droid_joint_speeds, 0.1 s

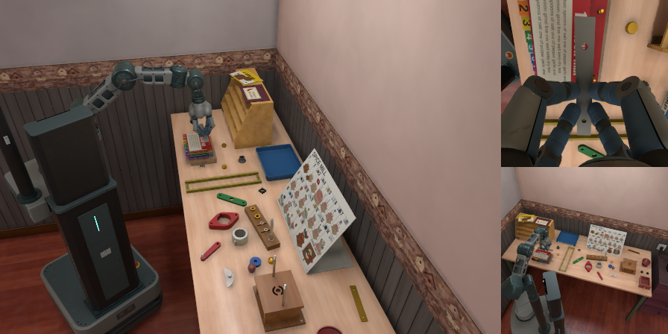R joints 78 44 43 62 1 71 38, -184 -594 160, -5 -6 -100, -95 -31 7, 19, tips 0 -20 158, 19 0 158, 0 19 159, -20 0 159. Torso joints 582. Base. Camera -1489 356 1184, 57 -55 -61, -69 -73 1

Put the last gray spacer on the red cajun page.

[-0.17, -0.02, 0.11, 0.12, 0.05, -0.08, 0.32, 0.97, 0.000, 0.000, 0.000, 0.000, 0.000, 0.000, 0.000, 0.000, 0.000, 0.000, 0.000, 0.000, 0.000, 0.000, 0.000, 0.00]
